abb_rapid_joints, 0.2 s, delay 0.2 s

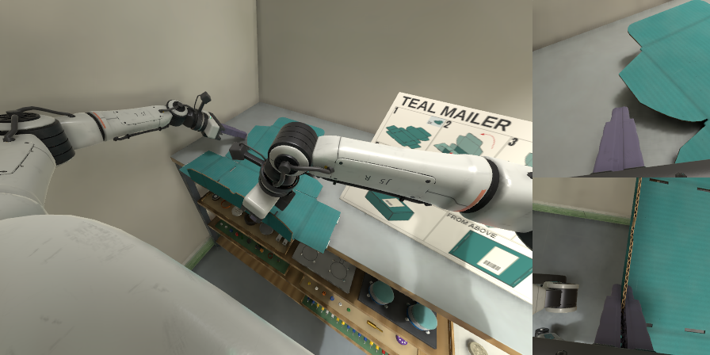R joints 90 -5 -92 92 -94 71 12, 351 182 823, 3 31 -95, 100 -9 1, 3. L joints 75 69 -89 71 -43 33 -61, 650 424 826, 71 -43 -56, -52 -85 -1, 0. Torso joints 254. Base. Head 28 46. Camera 141 38 1225, 61 33 -72, 48 -88 0
T_ROB_R: MoveAbsJ [90.2,-4.5,-92.0,92.1,-94.1,70.6,12.2], vmax, fine, tool0;
T_ROB_R: g_MoveTo 2.7;
T_ROB_L: MoveAbsJ [74.8,68.9,-89.1,70.7,-42.6,32.9,-60.9], vmax, fine, tool0;
T_ROB_L: g_MoveTo 0.0;
Set_torso [254.5];
Set_base [0.0,0.0,0.0];
Set_head [28.5,45.9];

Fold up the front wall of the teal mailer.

T_ROB_R: MoveAbsJ [89.9,-4.6,-92.0,91.5,-93.8,70.6,11.6], vmax, fine, tool0;
T_ROB_R: g_MoveTo 0.0;
T_ROB_L: MoveAbsJ [71.1,63.6,-86.4,63.7,-39.0,34.4,-67.0], vmax, fine, tool0;
